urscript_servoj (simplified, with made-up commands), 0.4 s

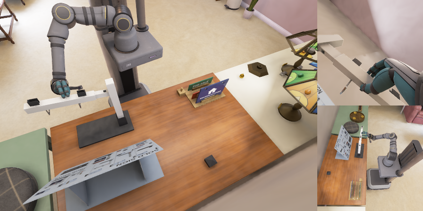R joints 105 73 47 90 -99 -84 19, 400 -364 1015, 100 6 -3, 2 14 99, 26, tips 13 19 106, 18 58 105, 3 57 105. Torso joints 537. Base. Camera 874 -246 1515, -47 28 -84, 48 88 2
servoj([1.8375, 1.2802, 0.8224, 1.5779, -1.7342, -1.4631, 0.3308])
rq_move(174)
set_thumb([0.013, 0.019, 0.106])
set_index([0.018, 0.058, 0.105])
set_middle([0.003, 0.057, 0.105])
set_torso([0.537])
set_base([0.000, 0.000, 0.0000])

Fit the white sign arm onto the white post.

servoj([1.8360, 1.3284, 0.8078, 1.6158, -1.7103, -1.4726, 0.3120])
rq_move(221)
set_thumb([0.014, 0.031, 0.103])
set_index([0.017, 0.052, 0.104])
set_middle([0.003, 0.053, 0.104])
